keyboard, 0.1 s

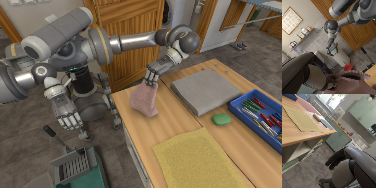R -238 452 270, 13 98 -16, 60 -21 -77, 30, tips 13 18 104, 17 61 106, 3 60 105, -11 61 103, -23 63 92. L 30 371 400, -31 94 -17, 82 35 45, 3, tips 13 -28 106, 17 -43 106, 3 -43 106, -11 -38 102, -23 -40 92. Camera 563, 0 74 67, 100 0 0

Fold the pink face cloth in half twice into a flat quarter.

R> x1 L> r13 i1 l1 x2
